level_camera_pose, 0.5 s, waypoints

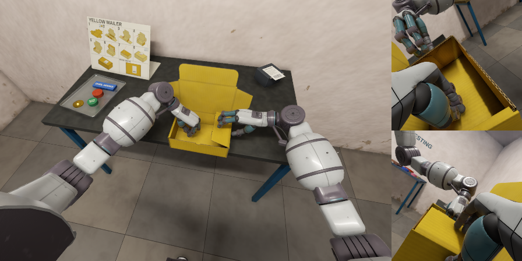R 143 638 468, -56 82 15, -79 -58 20, 61, tips 21 18 153, 29 100 154, 5 99 154. L -31 717 502, 0 100 1, -98 0 21, 0, tips 18 -56 151, 31 -59 153, 5 -63 153. Base. Head 11 54. Camera 1519, 0 81 58, 100 0 0
R536660367444582515421442520061t500500500i500500500m500500500 L492679375500600501402500521000t500500500i500500500m500500500 B500500500 E500500

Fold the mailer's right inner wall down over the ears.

R535662367459591512413458524060i501499500m501499501 L492683375501600500402501521000t507471486i497517491m502509496
